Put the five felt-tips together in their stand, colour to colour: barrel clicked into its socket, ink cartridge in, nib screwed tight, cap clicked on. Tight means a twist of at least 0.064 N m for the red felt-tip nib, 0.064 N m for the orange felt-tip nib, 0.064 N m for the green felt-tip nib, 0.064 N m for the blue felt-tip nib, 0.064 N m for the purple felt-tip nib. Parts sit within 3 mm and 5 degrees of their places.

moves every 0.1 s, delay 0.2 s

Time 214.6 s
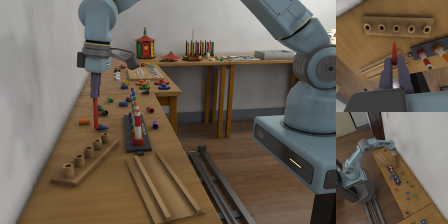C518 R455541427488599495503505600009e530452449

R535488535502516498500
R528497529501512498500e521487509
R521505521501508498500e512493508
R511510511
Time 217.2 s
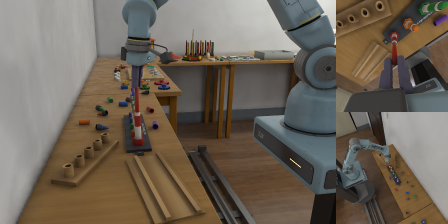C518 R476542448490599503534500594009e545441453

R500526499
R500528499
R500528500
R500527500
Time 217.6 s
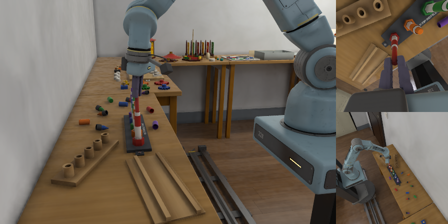C518 R476549448490599503535500594009e541443453

R501523500
R501520500
R500517500
hold
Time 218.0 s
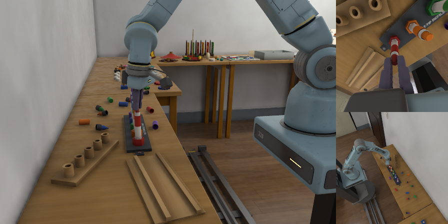C518 R476559448490599503534500594009e536448453

R501511500
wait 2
R500506500
R500502500499500499511
R500501500
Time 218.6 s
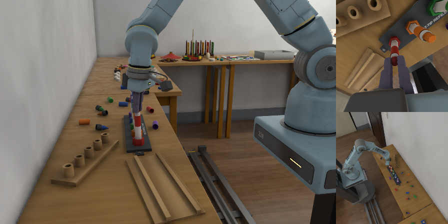C518 R476559448490599503535500594009e535448453

hold
hold
hold
hold
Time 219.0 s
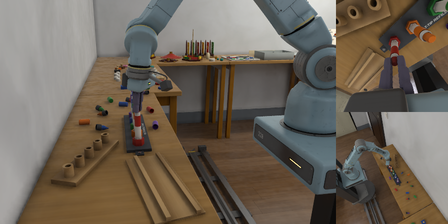C518 R476559449490599503535501594009e535448453

hold
hold
R500499500
R500493499
R499485498
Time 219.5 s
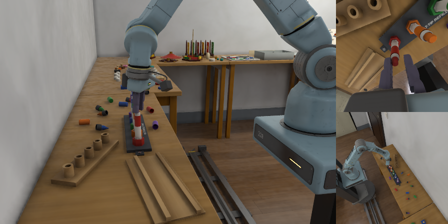C518 R476559448490600503535501594021e535448453

R499472499500496499500
R498463503500491498500
R495460513499482496500
R492465520499472493512
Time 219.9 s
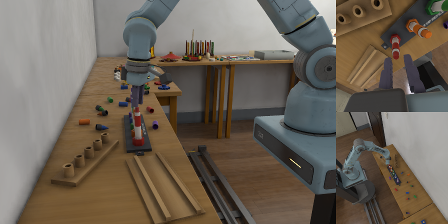C518 R476553448491600502532501595021e539445453

R488476530500467491500e495509531
R484486537501464490500
R482497544502462490500
R481504546504460491500
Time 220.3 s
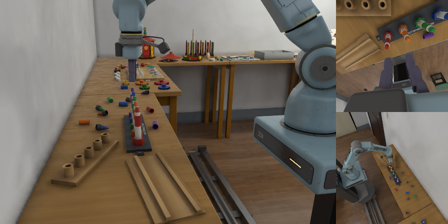C518 R473538456500600500495500600028e542444463

R480511547505459491500
R479515547507459492500
R479518547508459493500
R480519547509459494500
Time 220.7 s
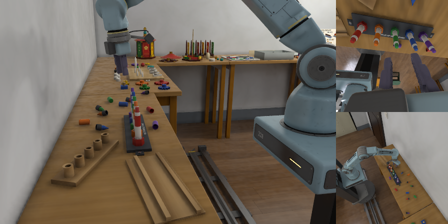C518 R465538476512599509440500580033e533455472

R479521546510459496500
R478522545511459498500
R477523545511459500500e496516519
R477524544511459501500
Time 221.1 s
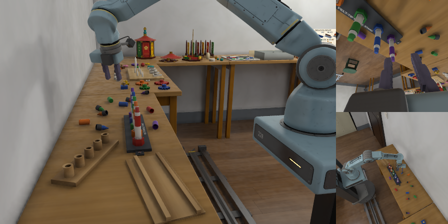C518 R456546496510595529405501531033e525465477

R476525545511458503500
R475525543510458505500
R476526541509459506500
R476527540508459507500
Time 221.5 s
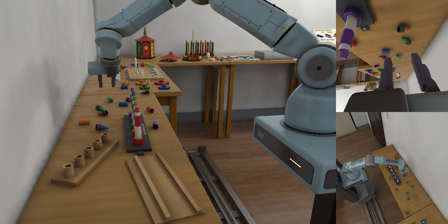C518 R446557516487589544405501470033e524472486

R476528537506464507500
R479527533504473506500
R484523524502483505500
R491517515501492503500
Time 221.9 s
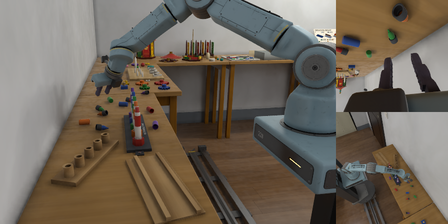C518 R436568534456582537436500423033e526483501

R496509505
R498504501
hold
hold
